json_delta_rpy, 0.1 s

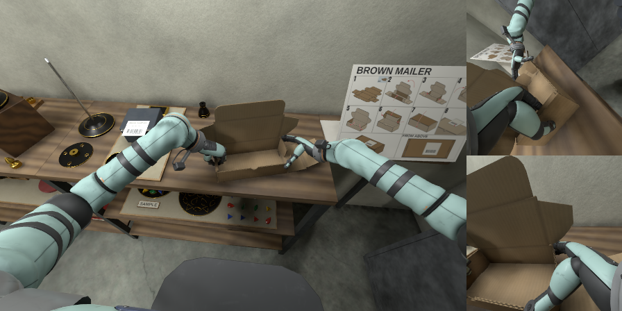R 510 -102 50, -20 81 -55, 98 13 -16, 81, tips 14 -25 94, 20 110 92, 3 108 101. L 457 102 40, 11 3 -99, -25 97 0, 1, tips 13 -28 103, 14 -46 103, 6 -38 49. Base. Head 6 50. Camera 97 8 579, 59 7 -80, 10 -99 -1

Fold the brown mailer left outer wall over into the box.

{"right": {"position": {"x": 0.0, "y": 0.1, "z": 1.2}}, "left": {"position": {"x": 0.1, "y": -0.1, "z": 3.8}, "grip": 0.00}}
